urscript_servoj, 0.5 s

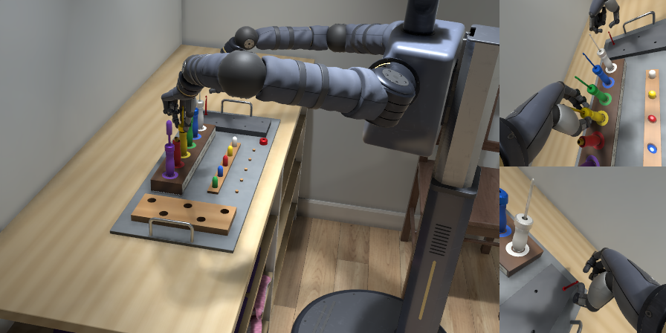R joints 70 37 -72 80 -119 50 -162, 688 -156 101, 11 5 -99, 89 44 12, 13, tips 18 27 106, 17 67 108, 6 43 74, -10 40 66, -22 39 60. L joints 109 42 -121 98 87 -36 21, 599 154 142, 2 3 -100, -80 60 1, 16, tips 16 -31 124, 24 -63 125, 5 -61 125, -10 -42 57, -22 -41 51. Torso joints 681. Base. Camera -101 1437 854, 32 -81 -50, -92 -39 5
servoj([1.2277, 0.6492, -1.2618, 1.3925, -2.0690, 0.8733, -2.8295]) # right
rq_move(221) # right
set_thumb([0.018, 0.027, 0.106]) # right
set_index([0.017, 0.067, 0.108]) # right
set_middle([0.006, 0.043, 0.074]) # right
set_ring([-0.010, 0.040, 0.066]) # right
set_little([-0.022, 0.039, 0.060]) # right
servoj([1.9077, 0.7371, -2.1150, 1.7058, 1.5181, -0.6280, 0.3713]) # left
rq_move(212) # left
set_thumb([0.016, -0.031, 0.124]) # left
set_index([0.024, -0.063, 0.125]) # left
set_middle([0.005, -0.061, 0.125]) # left
set_ring([-0.010, -0.042, 0.057]) # left
set_little([-0.022, -0.041, 0.051]) # left
set_torso([0.681])
set_base([0.000, 0.000, 0.0000])

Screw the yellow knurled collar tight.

set_little([-0.021, 0.039, 0.060]) # right
servoj([1.5279, 0.7246, -1.5739, 1.3730, 1.9948, -1.0562, -0.8676]) # left
rq_move(251) # left
set_thumb([0.016, -0.044, 0.120]) # left
set_index([0.023, -0.054, 0.123]) # left
set_middle([0.006, -0.057, 0.123]) # left
set_ring([-0.010, -0.043, 0.056]) # left
set_base([0.000, 0.000, -0.0001])
